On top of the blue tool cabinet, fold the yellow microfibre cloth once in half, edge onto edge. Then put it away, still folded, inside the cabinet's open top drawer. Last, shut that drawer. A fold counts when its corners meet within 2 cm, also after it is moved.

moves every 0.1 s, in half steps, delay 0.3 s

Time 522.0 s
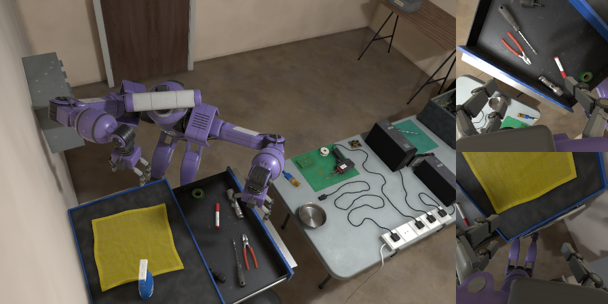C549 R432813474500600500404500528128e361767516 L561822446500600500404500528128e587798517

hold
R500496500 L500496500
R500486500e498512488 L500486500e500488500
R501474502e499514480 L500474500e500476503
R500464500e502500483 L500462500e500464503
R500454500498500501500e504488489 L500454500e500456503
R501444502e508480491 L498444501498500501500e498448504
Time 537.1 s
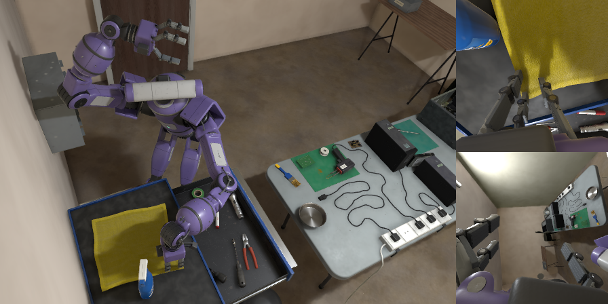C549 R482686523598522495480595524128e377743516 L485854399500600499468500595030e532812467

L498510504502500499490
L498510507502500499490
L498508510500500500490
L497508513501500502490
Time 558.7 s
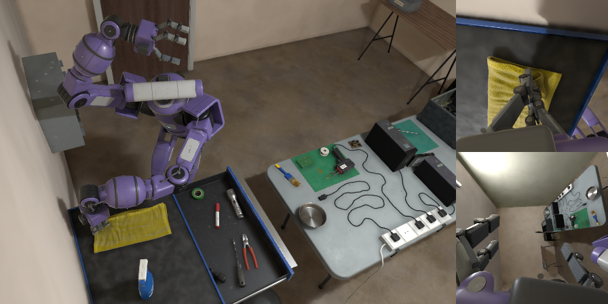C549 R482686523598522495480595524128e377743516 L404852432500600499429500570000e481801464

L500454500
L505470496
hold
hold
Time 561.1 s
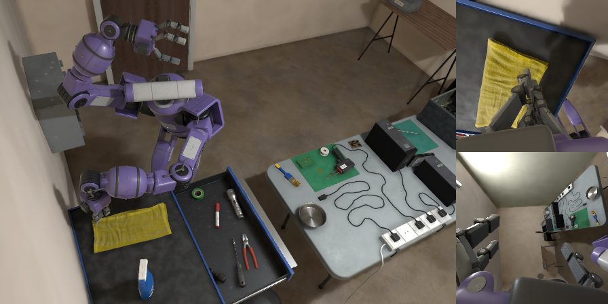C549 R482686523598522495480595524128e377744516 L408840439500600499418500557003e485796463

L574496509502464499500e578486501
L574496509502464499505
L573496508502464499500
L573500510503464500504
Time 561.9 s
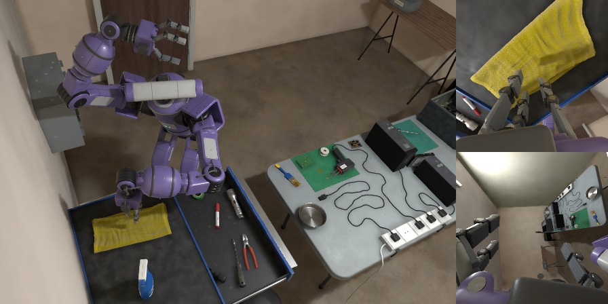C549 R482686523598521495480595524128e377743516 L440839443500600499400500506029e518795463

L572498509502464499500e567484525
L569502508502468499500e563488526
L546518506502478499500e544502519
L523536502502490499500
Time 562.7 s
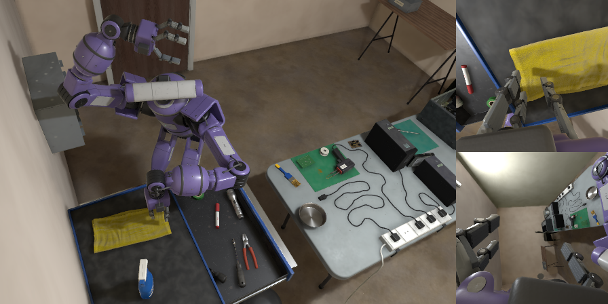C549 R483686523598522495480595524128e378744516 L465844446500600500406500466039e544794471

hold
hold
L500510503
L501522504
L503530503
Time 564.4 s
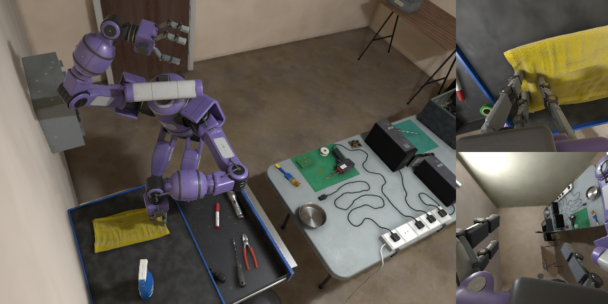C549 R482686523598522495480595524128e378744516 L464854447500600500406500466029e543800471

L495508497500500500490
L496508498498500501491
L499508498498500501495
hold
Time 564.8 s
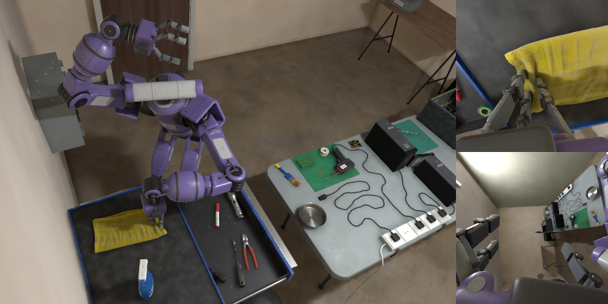C549 R483686523598522495480595524128e378744516 L461854446500600500406500466017e541800469

hold
hold
hold
L496492498
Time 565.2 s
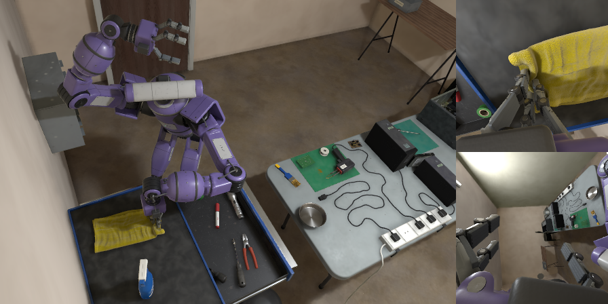C549 R482686523598522495480595524128e378744516 L461854446500600499406500466004e541800469

L492472496497502500500
L487442493494506499490
L484414493494510499500e481454495
L486398496494514499500e482450497
L492394499493518498500e480448498
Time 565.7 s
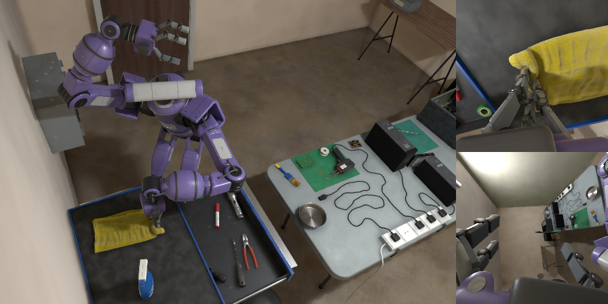C549 R482686523598522495480595524128e378744516 L460851445500600499406499466004e540799469

Re502502499 L495394504493524498500e487436506
L495392504494530499500e489420512
L499398506496532498500e489422514
L501404507496534495500e492424519
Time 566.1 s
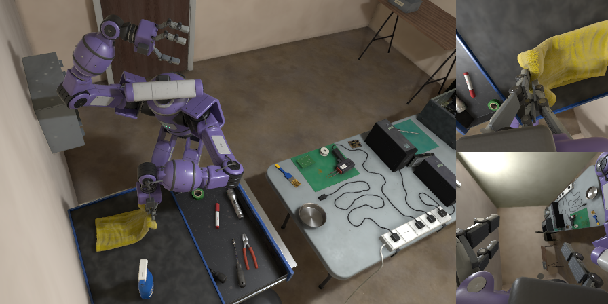C549 R482686523598522495480595524128e377744516 L457831444500600494403499476002e536789468

L503412507496536495500e496426524
L508418509495536497500e501442523
L517422517495536497500e510446528
L526428525496536495500e519446533
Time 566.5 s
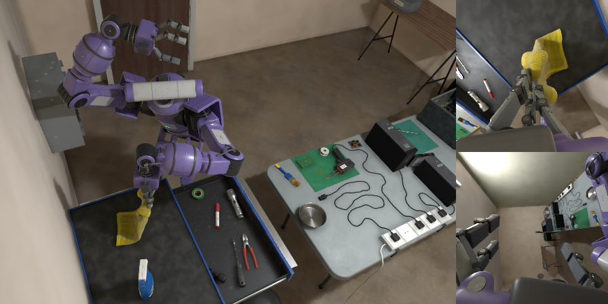C549 R482686523598522495480595524128e378743516 L456808445500600490400500500001e534772472

L534434532496536495500e527452537
L540442537496536495500
L543454540496536495500
L546466540498536494500
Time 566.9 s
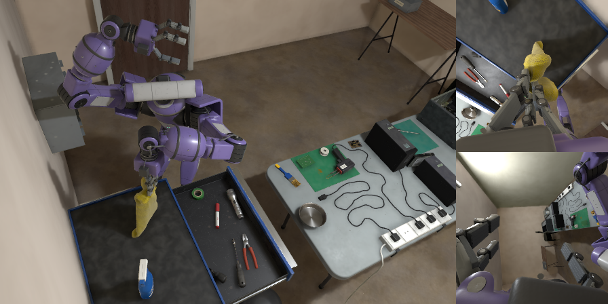C549 R482686523598522495480595524128e378744516 L460791449500599487404503527000e536760478

L548484543499536493500
L552494548499536493500
L557500551501536494500
L564500556502536493500
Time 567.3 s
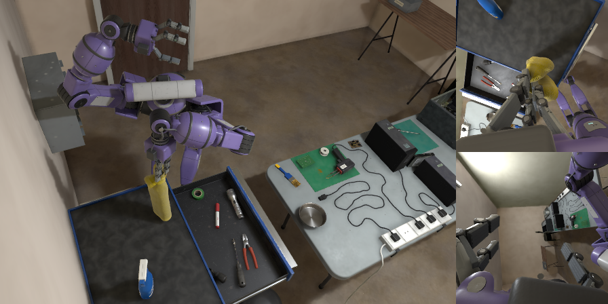C549 R482686523598522495480595524128e377744516 L469781458499599484415508551000e544756484

L570500561502536493500e562512545
L575504563502536493500
L575518557501530494500
L570534548501524494500
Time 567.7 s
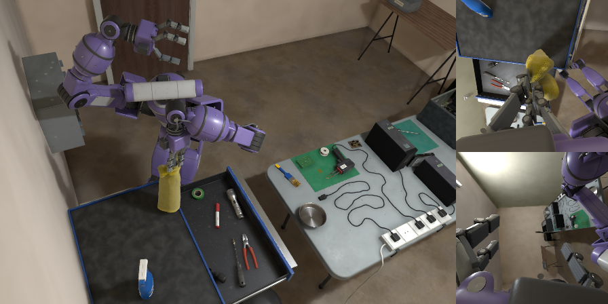C549 R482686523598521495480595524128e377744516 L482780469499599484432512572000e556759490

L552536535502518496500
L531528519503510497500
L512514508
hold
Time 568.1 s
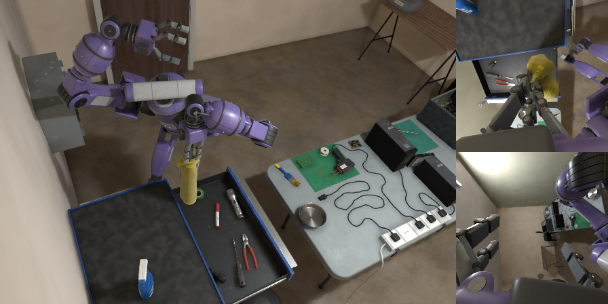C549 R482686523598522495480595524128e377744516 L498784481499599483450515586000e571764503

hold
hold
hold
hold
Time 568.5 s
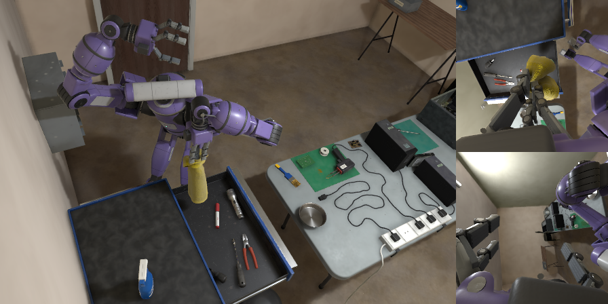C549 R482686523598522495480595524128e377743516 L502788484500599484454514588000e575767507

L500500500500502500500
hold
hold
hold
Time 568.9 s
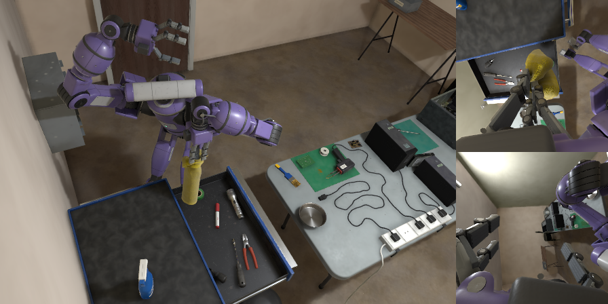C549 R483686523598522495480595524128e377743516 L502788484500599484454514588000e575767507

hold
hold
hold
hold
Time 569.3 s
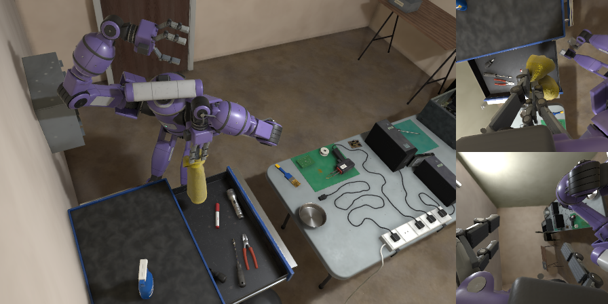C549 R482686523598522495480595524128e377743516 L502788484500599484454514588000e575767507

hold
hold
hold
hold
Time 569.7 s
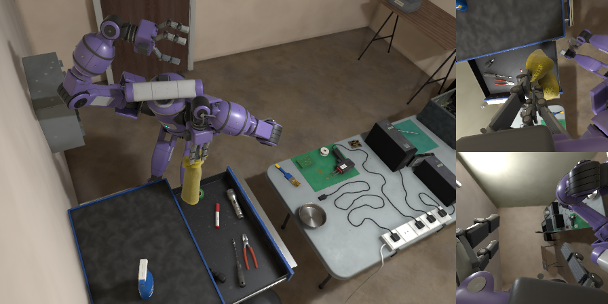C549 R482686523598522495480595524128e377743516 L502788484500599484454514588000e575767507

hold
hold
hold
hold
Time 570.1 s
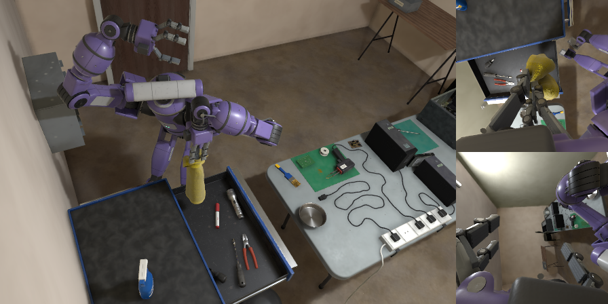C549 R482686523598522495480595524128e377743516 L502788484500599484454514588000e575767507

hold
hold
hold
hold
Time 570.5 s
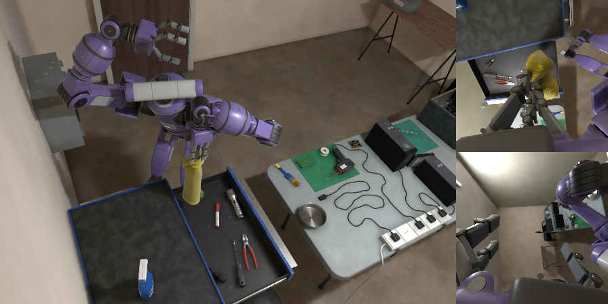C549 R482686523598522495480595524128e377743516 L502788484500599484454514588000e575767507

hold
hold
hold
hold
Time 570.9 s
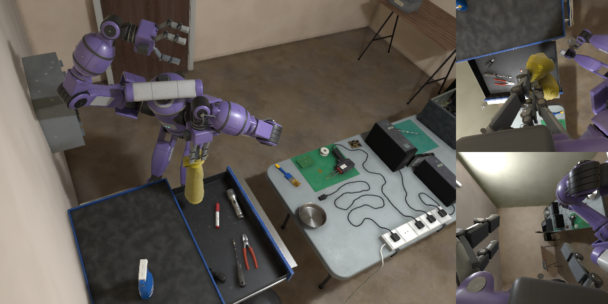C549 R482686523598522495480595524128e377743516 L502788484500599484454514588000e575767507

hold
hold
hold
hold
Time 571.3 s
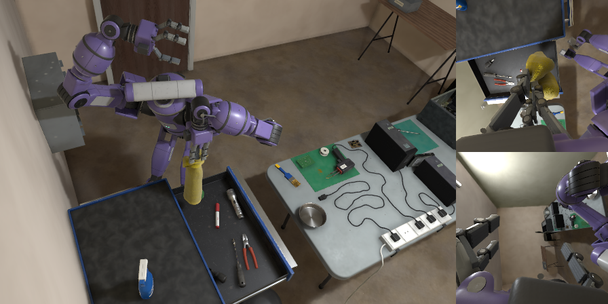C549 R482686523598522495480595524128e377743516 L502788484500599484454514588000e575767507

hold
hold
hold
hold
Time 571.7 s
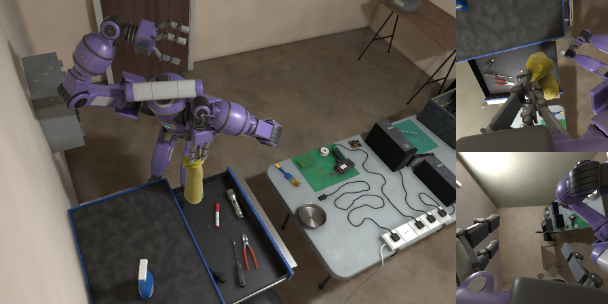C549 R482686523598522495480595524128e377743516 L502788484500599484454514588000e575767507

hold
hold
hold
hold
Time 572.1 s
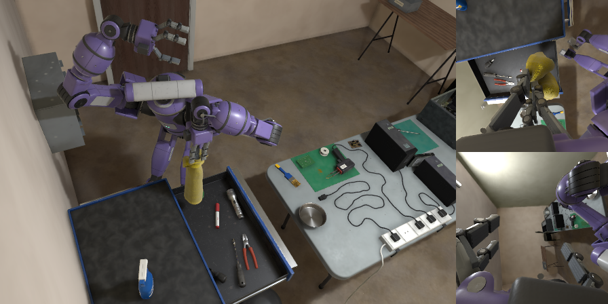C549 R482686523598522495480595524128e377743516 L502788484500599484454514588000e575767507

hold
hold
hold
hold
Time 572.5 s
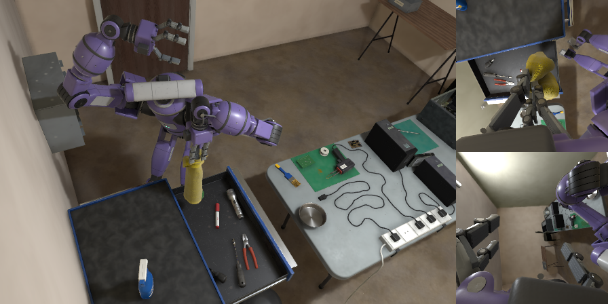C549 R482686523598522495480595524128e377743516 L502788484500599484454514588000e575767507

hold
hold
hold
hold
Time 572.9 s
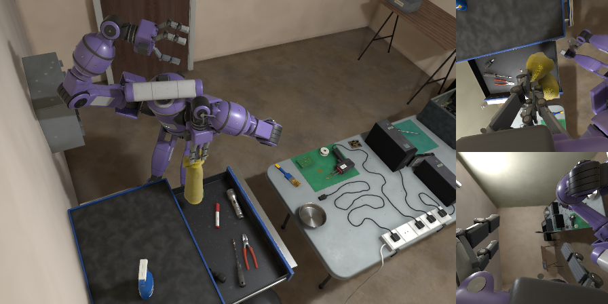C549 R482686523598522495480595524128e377743516 L502788484500599484454514588000e575767507

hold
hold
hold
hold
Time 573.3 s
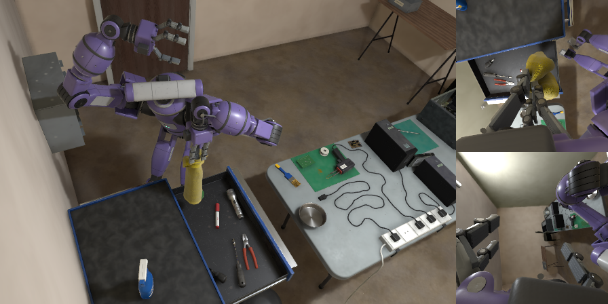C549 R482686523598522495480595524128e377743516 L502788484500599484454514588000e575767507

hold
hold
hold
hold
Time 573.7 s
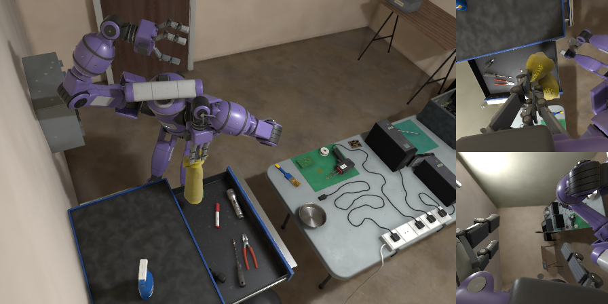C549 R482686523598522495480595524128e377743516 L502788484500599484454514588000e575767507

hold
L499512498504502499500
L499530496509502498500
L499554493514502499500
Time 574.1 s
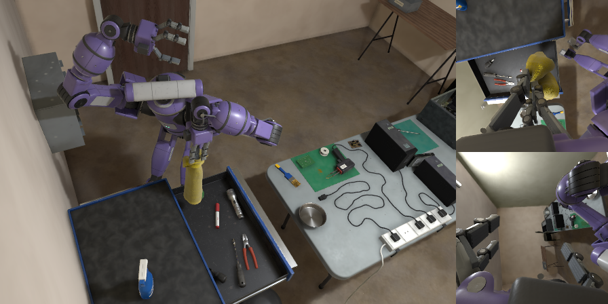C549 R482686523598522495480595524128e377743516 L502788484500599484454514588000e575767507

L498574488518502500500
L499586483518500500500
L499588480513500500500
L505586475
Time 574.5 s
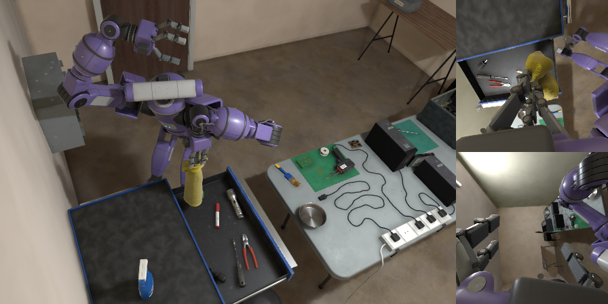C549 R482686523598522495480595524128e377743516 L501796483500600492455507589000e576768507

L512584470
L520580461
L525574454500502500500
L528568446500500500500
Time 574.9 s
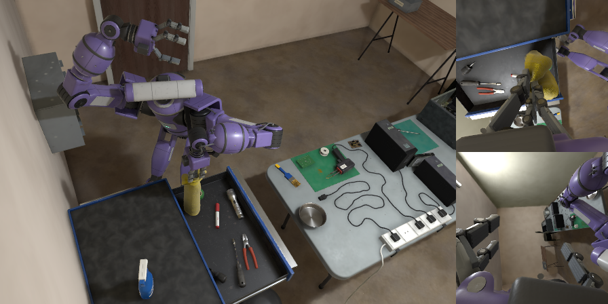C549 R482686523598522495480595524128e377743516 L502816478500600500455500589000e578772508

L530562439
L532558435
L534556434
L534556434
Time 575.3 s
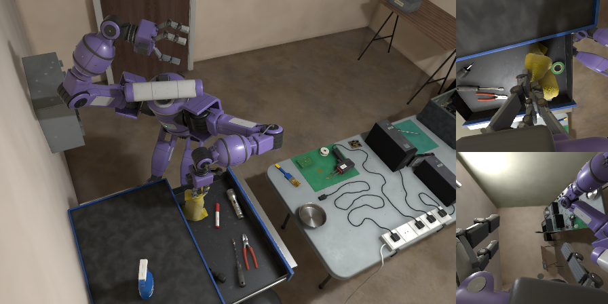C549 R482686523598522495480595524128e377743516 L507832467500600501455499589000e580775510

L532558435
L532558435
L532558435e488506479
L532558435
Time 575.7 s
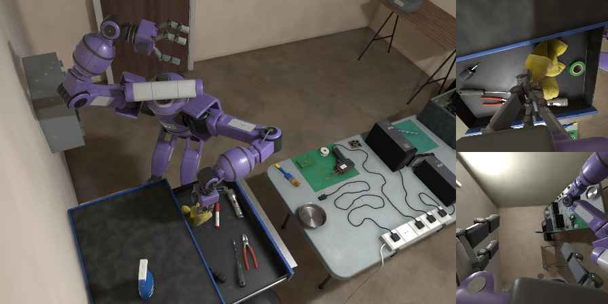C549 R482686523598522495480595524128e377743516 L515845454500600501455499589000e579777508

L531556434
L532558435
L531556436
L527548442
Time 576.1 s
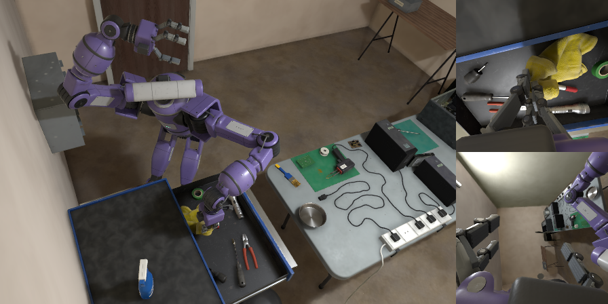C549 R482686523598522495480595524128e378744516 L522858440500600501455499589000e576780502

L524538450
L518536459
L514538470
L507534484
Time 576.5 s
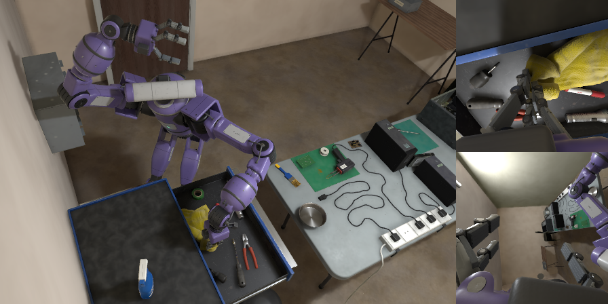C549 R482686523598522495480595524128e378743516 L528870427500600501455499589000e572784495

L502522493
L499510498
L500502500
hold
